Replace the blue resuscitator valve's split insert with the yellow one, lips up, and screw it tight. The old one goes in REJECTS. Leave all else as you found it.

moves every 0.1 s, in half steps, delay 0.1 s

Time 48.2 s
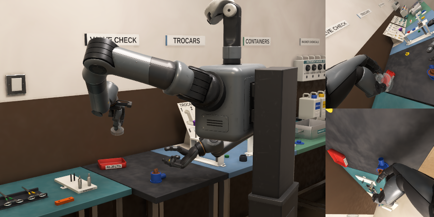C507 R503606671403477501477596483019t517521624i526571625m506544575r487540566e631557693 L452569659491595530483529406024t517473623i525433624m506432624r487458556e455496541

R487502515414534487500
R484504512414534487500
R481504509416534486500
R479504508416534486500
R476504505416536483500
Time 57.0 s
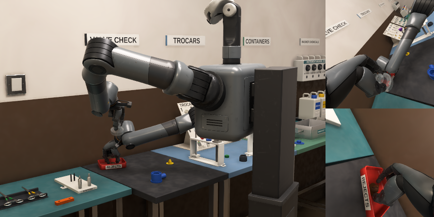C507 R437627726509595530414492551017t516523624i526570625m506544575r487540566e542566689 L452569659492595530483529406024t517473623i525433624m506432624r487458556e455496542

R527430506497516506500
R556448510495536512500
R581478514492554515500
R591494518491560516500e560530508
R596498519491562519500e558530504
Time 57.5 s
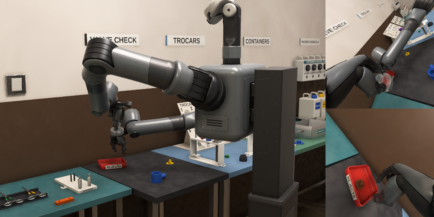C507 R448614728508597525431488571019t516522624i526571625m506544575r487541566e552568695 L452569659492595530483529406024t517473623i525433624m506432624r487458556e455496541

R596500519491564519500e557532497
R596500517491564519500e551532492
R597500518490564517500
R597500518490564517500
R596500517492564517500
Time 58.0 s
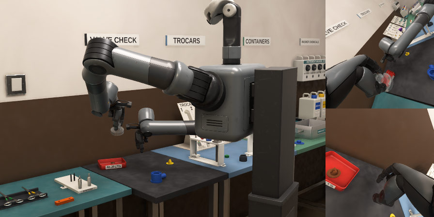C507 R474613732501599513485488598019t516522624i526571625m506544575r487541566e568577694 L452569659492595530483529406024t517473623i525433624m506432624r487458556e455496542

R596502517491564516500
R596502517490562517500
R594504515491562516500e541522475
R584518514492556515500
R568534511494546513500
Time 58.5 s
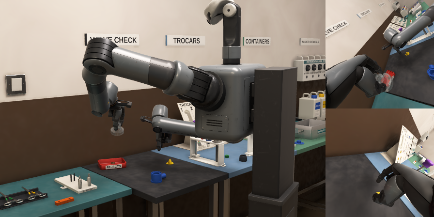C507 R499613736489599507543498590019t516522624i526571625m506544575r487541566e580584688 L452569659492595530483529406024t517473623i525433624m506432624r487458556e455496542

R540540507497526506500
R513538501
R500524500
hold
hold
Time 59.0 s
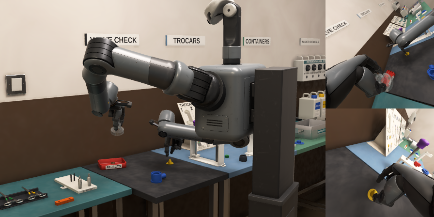C507 R509621737484598508561503579019t516522624i526571625m506544575r487541566e585587683 L452569659491595530483529406024t517473623i525433624m506432624r487458556e455496542

hold
hold
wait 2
R503506494499500501500t501501500i500499500
R507514490499498501500
R505520491 Lt503475492i499513497m500514495r500499500
